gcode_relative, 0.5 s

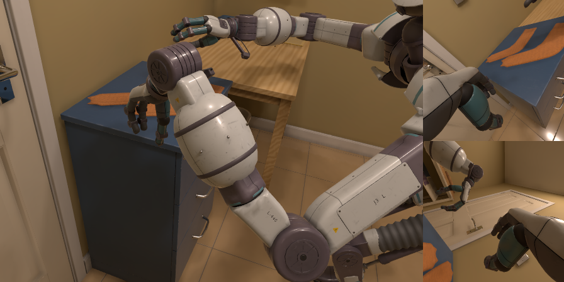R 806 -120 426, 86 27 -43, 11 73 67, 58, tips 21 19 153, 30 97 155, 6 98 154. L 806 216 292, 0 1 -100, -80 60 1, 58, tips 22 -19 153, 30 -97 155, 6 -98 154. Base. Camera 587 892 759, 7 -82 -56, -98 -15 10

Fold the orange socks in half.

T1 G91 G1 X-34.9 Y-63.7 Z-71.4 A0.1 B34.8 C-23.8 S58.3
T2 G91 G1 X37.1 Y-100.3 Z-1.3 A0.2 B-0.1 C-14.8 S58.0
